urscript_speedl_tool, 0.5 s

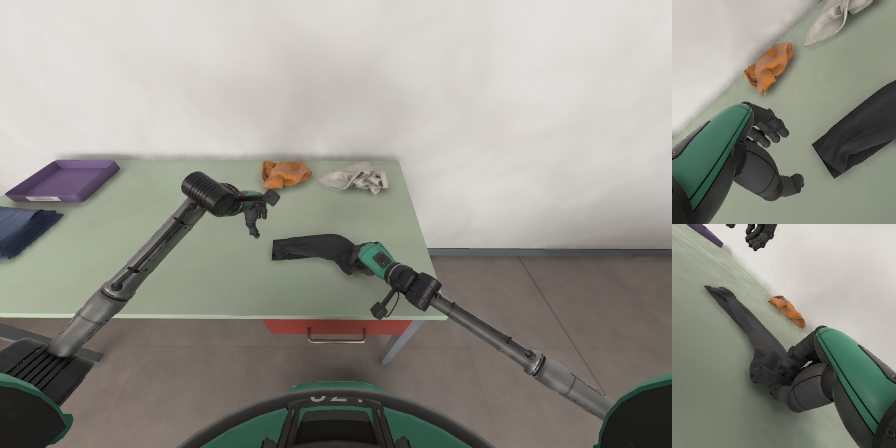R 58 567 351, -32 86 40, -51 -51 69, 7, tips 15 33 125, 21 54 126, 4 56 126, -13 55 122, -28 59 109. L -207 451 400, 0 100 -1, 0 -1 -100, 52, tips 15 -13 124, 21 -80 125, 4 -81 125, -13 -81 121, -28 -83 110. Base. Head 0 46. Camera 1389, 0 75 66, 100 0 0

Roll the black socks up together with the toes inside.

speedl(in_tool([-0.002, 0.006, 0.004, -0.37, -0.01, 0.00]), a=5) # right
rq_move(255) # right
set_thumb([0.002, 0.036, -0.013]) # right
set_index([-0.002, -0.014, -0.008]) # right
set_middle([0.001, -0.013, -0.006]) # right
set_ring([0.000, -0.011, -0.002]) # right
set_little([-0.001, -0.016, 0.000]) # right
speedl(in_tool([0.000, 0.000, 0.000, 0.00, 0.00, 0.00]), a=5) # left
rq_move(116) # left
set_thumb([0.000, 0.000, 0.000]) # left
set_index([0.000, 0.000, 0.000]) # left
set_middle([0.000, 0.000, 0.000]) # left
set_ring([0.000, 0.000, 0.000]) # left
set_little([0.000, 0.000, 0.000]) # left
set_base([0.000, 0.000, 0.000])
set_head([0.00, 0.00])
